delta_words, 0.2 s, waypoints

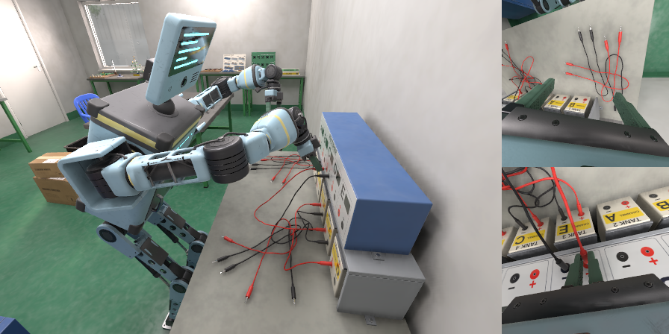R 234 431 724, 54 84 -6, 13 -1 99, 11. L 108 374 1147, 0 94 -34, 50 30 82, 110. Base. Camera 1444, -1 51 86, 100 3 0

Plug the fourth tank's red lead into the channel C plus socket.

R right 12 near 1 tipaway 0 close 11 L right 0 B500500500
